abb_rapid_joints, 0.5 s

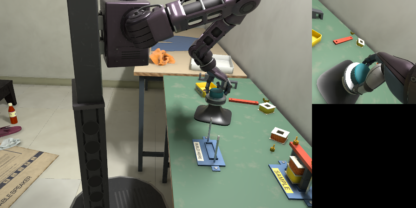R joints 115 15 -143 134 -133 70 -31, 408 -83 912, 0 0 -100, 95 -32 0, 63, tips 12 2 104, 20 77 105, 5 77 105, -8 35 54, -18 33 49. Torso joints 674. Base. Camera -135 -960 1338, 27 85 -44, 96 -29 4
MoveAbsJ [114.9,15.4,-142.8,134.2,-132.7,70.4,-31.3], vmax, fine, tool0;
g_MoveTo 62.8;
Set_thumb [12.2,1.8,104.4];
Set_index [20.0,77.2,104.9];
Set_middle [5.3,77.1,105.1];
Set_ring [-8.4,34.7,54.3];
Set_little [-17.9,33.2,49.1];
Set_torso [674.4];
Set_base [0.0,0.0,0.0];

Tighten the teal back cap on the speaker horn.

MoveAbsJ [114.7,15.7,-143.1,134.2,-133.2,70.3,-31.3], vmax, fine, tool0;
g_MoveTo 47.0;
Set_thumb [12.4,9.9,104.4];
Set_index [20.0,66.1,105.0];
Set_middle [5.2,68.6,105.1];
Set_ring [-8.4,33.7,55.2];
Set_little [-18.4,33.4,48.7];
